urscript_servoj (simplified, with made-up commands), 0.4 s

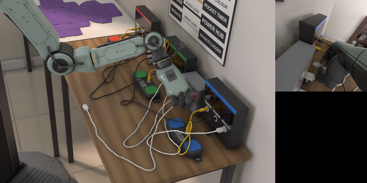R joints -31 23 85 -32 -83 79, 683 246 830, 22 21 -95, 70 -71 0, 4, tips 22 39 128, 24 70 131, 8 54 76, -14 52 67. Torso joints 620. Base. Camera 1005 -902 1702, -34 75 -57, 90 43 4
servoj([-0.5410, 0.3977, 1.4843, -0.5653, -1.4462, 1.3829])
rq_move(247)
set_thumb([0.022, 0.039, 0.128])
set_index([0.024, 0.070, 0.131])
set_middle([0.008, 0.054, 0.076])
set_ring([-0.014, 0.052, 0.067])
set_torso([0.620])
set_base([0.000, 0.000, 0.0000])

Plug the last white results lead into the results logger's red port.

servoj([-0.5465, 0.4264, 1.4405, -0.5682, -1.4348, 1.3958])
rq_move(255)
set_thumb([0.023, 0.044, 0.126])
set_index([0.025, 0.064, 0.128])
set_middle([0.008, 0.053, 0.076])
set_ring([-0.013, 0.052, 0.067])
set_base([0.000, 0.000, 0.0001])
